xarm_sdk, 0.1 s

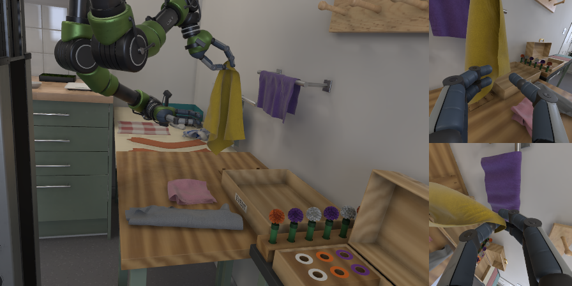R 513 166 395, 87 -10 -48, 48 0 87, 0, tips 0 -4 146, 12 5 148, -12 4 147. L 419 190 200, 81 -58 0, -58 -81 -2, 29, tips 0 23 146, 12 -22 146, -12 -22 146. Camera 199 -919 455, 25 93 -28, 97 -23 10
right.set_servo_cartesian([512.5, 165.5, 395.3, 118.9, 2.7, 84.7])
right.set_gripper_position(0)
right.move_thumb(0.0, -3.7, 146.1)
right.move_index(11.5, 4.8, 147.6)
right.move_middle(-11.5, 4.5, 147.0)
left.set_servo_cartesian([419.2, 190.3, 199.9, -102.3, -89.1, -113.5])
left.set_gripper_position(192)
left.move_thumb(0.0, 23.3, 145.6)
left.move_index(11.5, -22.4, 146.3)
left.move_middle(-11.5, -22.2, 146.5)

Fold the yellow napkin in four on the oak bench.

right.set_servo_cartesian([512.4, 165.4, 395.4, 118.8, 2.7, 84.7])
right.move_thumb(0.0, 15.6, 135.6)
right.move_index(11.5, -11.2, 139.4)
right.move_middle(-11.5, -10.8, 139.6)
left.set_servo_cartesian([426.3, 170.7, 199.2, -70.3, -89.4, -149.5])
left.set_gripper_position(189)
left.move_thumb(0.0, 24.1, 145.6)
left.move_index(11.5, -21.0, 146.3)
left.move_middle(-11.5, -22.1, 146.5)
